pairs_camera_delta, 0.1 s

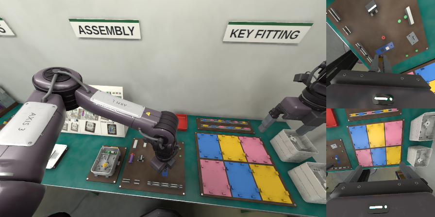R 392 70 407, 0 70 71, 99 8 -8, 110. L 7 255 545, 1 70 71, 67 -54 52, 12. Base. Camera 645, 0 -70 -71

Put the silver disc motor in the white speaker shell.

R: position x=-1 y=+0 z=+0 rotation rx=-0.1 ry=+0.1 rz=-0.1 | L: position x=-56 y=-4 z=+3 rotation rx=-0.1 ry=-5.3 rz=-5.3 grip=-4 | base forward=+0 left=+0 turn_left=+0.0
